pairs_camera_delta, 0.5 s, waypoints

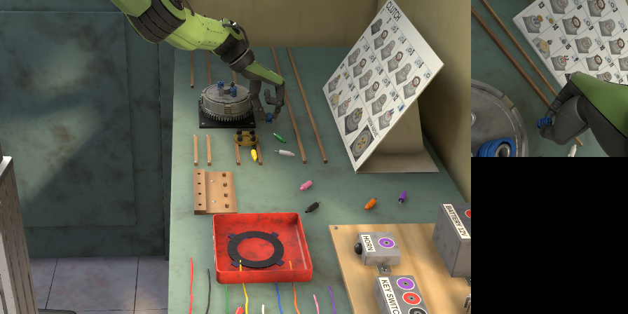R 81 -104 1639, 6 97 25, 99 -10 14, 3, tips 15 34 124, 16 60 125, 7 44 68, -10 41 59. Base. Camera 814, 3 -85 -53

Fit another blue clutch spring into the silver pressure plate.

position x=-45 y=-71 z=-18 rotation rx=-2.0 ry=+23.2 rz=+12.6 grip=-3 thumb thumb_x=+1 thumb_y=+10 thumb_z=-3 index index_x=+2 index_y=-11 index_z=-4 middle middle_x=+0 middle_y=+0 middle_z=-4 ring ring_x=+0 ring_y=+1 ring_z=-3 | base forward=+0 left=+0 turn_left=+0.0
